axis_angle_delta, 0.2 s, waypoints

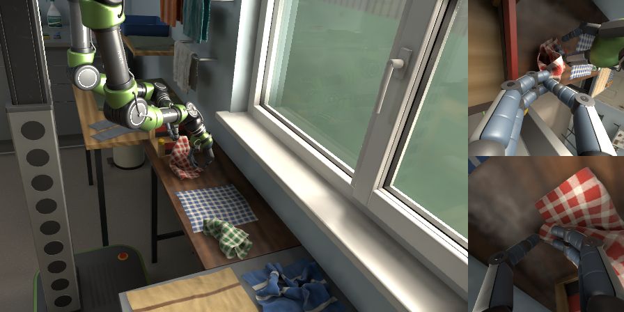R 463 -11 36, -1 0 -100, -88 47 0, 18, tips 0 -18 145, 12 17 146, -12 17 147. L 394 111 115, 14 -61 -78, 0 -79 62, 0, tips 0 4 143, 12 -3 146, -12 0 146. Base. Camera -39 -1247 822, 41 77 -48, 90 -42 10

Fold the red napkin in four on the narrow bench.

right position: -0.1 0.1 -0.8; rotation: 0.03 -0.05 1.00 2.9; gripper: 1.8; thumb: 0.0 0.0 0.0; index: 0.0 0.1 0.1; middle: 0.0 0.0 0.0
left position: 0.0 0.0 0.0; rotation: -0.53 0.55 0.65 0.1; thumb: 0.0 -2.7 -1.8; index: 0.0 2.3 -1.4; middle: 0.0 2.4 -1.5
base: 0.0 0.0 0.0
